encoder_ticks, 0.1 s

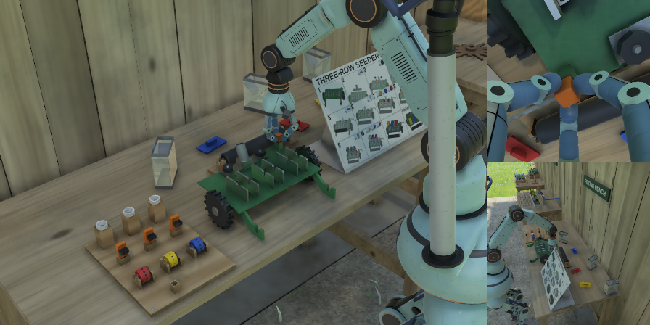R joints 5 25 99 4 48 -24, 484 -33 111, -1 4 -100, 96 29 0, 15, tips 0 -16 145, 12 7 145, -15 9 145. Torso joints 264. Base. Camera -376 1295 1054, 50 -67 -55, -82 -58 -4
2103,2332,3177,2091,2598,1772,15,0,-16,145,12,7,145,-15,9,145,264,0,0,2048

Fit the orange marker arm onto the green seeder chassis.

2104,2334,3177,2092,2597,1771,20,0,-19,145,15,9,145,-18,10,145,264,0,0,2048
